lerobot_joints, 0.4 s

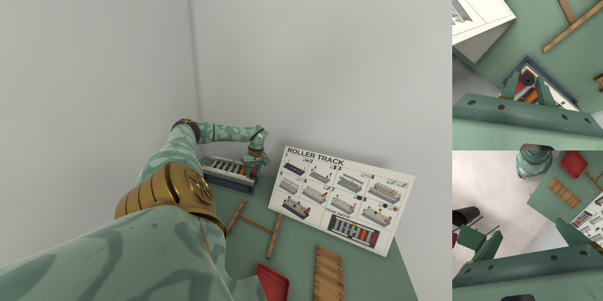R joints 147 35 -99 96 -96 133 -165, 379 -161 1318, 0 0 -100, 0 100 0, 110. L joints 39 84 -45 87 -123 94 -128, 388 577 924, 0 1 -100, -98 18 1, 36. Torso joints 345. Base. Head 72 32. Camera 92 86 1404, 27 81 -53, 95 -31 0
{"right_j1.pos": 146.6, "right_j2.pos": 34.8, "right_j3.pos": -99.0, "right_j4.pos": 95.9, "right_j5.pos": -96.1, "right_j6.pos": 133.4, "right_j7.pos": -165.4, "right_grip.pos": 100, "left_j1.pos": 39.5, "left_j2.pos": 84.3, "left_j3.pos": -44.6, "left_j4.pos": 86.8, "left_j5.pos": -122.7, "left_j6.pos": 93.8, "left_j7.pos": -127.9, "left_grip.pos": 32, "t1.pos": 345.3, "forward.pos": 0.0, "left.pos": 0.0, "turn_left.pos": 0.0, "pan.pos": 71.7, "tilt.pos": 31.7}

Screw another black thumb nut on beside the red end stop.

{"right_j1.pos": 146.6, "right_j2.pos": 34.8, "right_j3.pos": -99.0, "right_j4.pos": 95.9, "right_j5.pos": -96.1, "right_j6.pos": 133.4, "right_j7.pos": -165.4, "right_grip.pos": 100, "left_j1.pos": 37.5, "left_j2.pos": 98.6, "left_j3.pos": -50.9, "left_j4.pos": 100.4, "left_j5.pos": -109.6, "left_j6.pos": 82.5, "left_j7.pos": -115.7, "left_grip.pos": 32, "t1.pos": 345.5, "forward.pos": 0.0, "left.pos": 0.0, "turn_left.pos": 0.0, "pan.pos": 71.7, "tilt.pos": 31.7}
